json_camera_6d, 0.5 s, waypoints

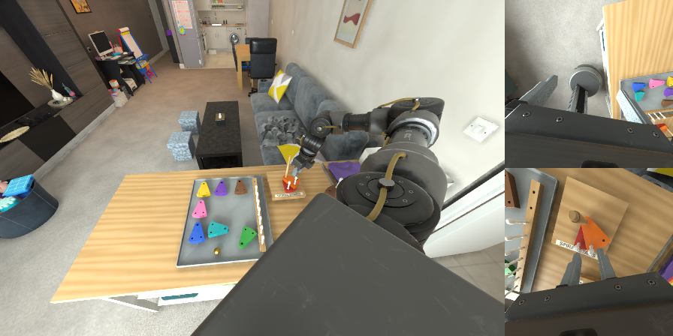R 219 19 822, -11 61 79, 76 -46 46, 29. L -495 238 224, 0 71 71, 32 -67 67, 110. Base. Head -45 45. Camera 756, 0 -71 -71
{"right": {"position": [0.219, 0.019, 0.822], "rotation": [-0.638, -0.650, 0.413, 0.762, -0.457, 0.458], "gripper": 0.029}, "left": {"position": [-0.495, 0.238, 0.224], "rotation": [-0.947, -0.226, 0.228, 0.321, -0.671, 0.669], "gripper": 0.110}, "base": [0.000, 0.000, 0.000], "head": [-0.785, 0.784]}

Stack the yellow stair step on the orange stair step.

{"right": {"position": [0.140, -0.051, 0.747], "rotation": [-0.609, -0.666, 0.430, 0.786, -0.434, 0.441], "gripper": 0.069}, "left": {"position": [-0.495, 0.239, 0.224], "rotation": [-0.947, -0.226, 0.228, 0.321, -0.672, 0.668], "gripper": 0.110}, "base": [0.000, 0.000, 0.000], "head": [-0.784, 0.784]}
